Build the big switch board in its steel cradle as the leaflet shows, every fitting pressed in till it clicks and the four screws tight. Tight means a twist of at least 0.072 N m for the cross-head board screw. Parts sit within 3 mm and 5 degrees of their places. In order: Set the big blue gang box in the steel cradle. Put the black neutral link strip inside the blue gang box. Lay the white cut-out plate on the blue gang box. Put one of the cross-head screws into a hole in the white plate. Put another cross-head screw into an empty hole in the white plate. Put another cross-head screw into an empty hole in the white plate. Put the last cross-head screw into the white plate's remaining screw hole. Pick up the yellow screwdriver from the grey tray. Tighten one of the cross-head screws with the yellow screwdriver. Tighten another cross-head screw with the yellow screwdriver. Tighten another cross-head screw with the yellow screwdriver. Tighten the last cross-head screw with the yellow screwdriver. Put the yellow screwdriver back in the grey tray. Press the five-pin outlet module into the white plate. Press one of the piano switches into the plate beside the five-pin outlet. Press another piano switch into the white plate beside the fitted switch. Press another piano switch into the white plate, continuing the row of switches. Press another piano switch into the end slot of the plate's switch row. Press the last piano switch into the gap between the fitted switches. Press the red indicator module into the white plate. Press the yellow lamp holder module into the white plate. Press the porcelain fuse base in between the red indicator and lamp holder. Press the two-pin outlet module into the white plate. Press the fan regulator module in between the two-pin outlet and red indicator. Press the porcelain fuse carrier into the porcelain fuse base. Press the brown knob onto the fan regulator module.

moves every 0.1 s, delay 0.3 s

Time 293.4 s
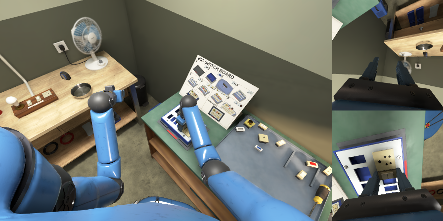C553 R528691362500600502426501433047e546637284 L442634379493562578400500491050e451651274

R500507500
R500501500499500500510
R500500500500500500509
hold
R500500499500500500500
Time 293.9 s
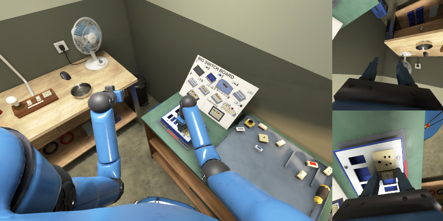C553 R528691361500600501426500433047e546637283 L442634378493562578400500491050e451651274

hold
hold
hold
hold
hold
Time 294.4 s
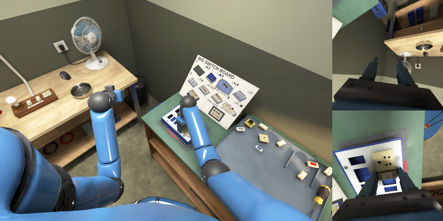C554 R528691361500600501426500433056e546637283 L442634378493562578400500491050e450651274

hold
R502488499500500500506
R506477497
R525476490
R545482481500501500500
R556490475
R560497473500502500500
R561500473501502500500
